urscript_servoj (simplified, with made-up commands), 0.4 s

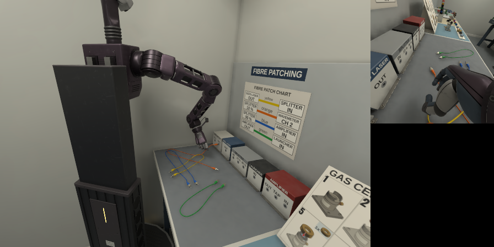R joints 64 54 -124 92 63 -74 -129, 307 -394 83, 29 -38 -88, -94 -29 -19, 14, tips 15 21 91, 14 58 92, 5 37 62, -8 34 55, -18 33 50. Torso joints 909. Base. Camera -638 -478 576, 92 22 -34, 24 -97 1
servoj([1.1100, 0.9449, -2.1643, 1.6107, 1.0947, -1.2847, -2.2506])
rq_move(212)
set_thumb([0.015, 0.021, 0.091])
set_index([0.014, 0.058, 0.092])
set_middle([0.005, 0.037, 0.062])
set_ring([-0.008, 0.034, 0.055])
set_little([-0.018, 0.033, 0.050])
set_torso([0.909])
set_base([0.000, 0.000, 0.0000])

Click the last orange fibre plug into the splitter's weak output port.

servoj([0.9951, 0.9628, -2.1508, 1.5346, 1.2787, -1.3075, -2.1893])
rq_move(211)
set_little([-0.018, 0.033, 0.049])
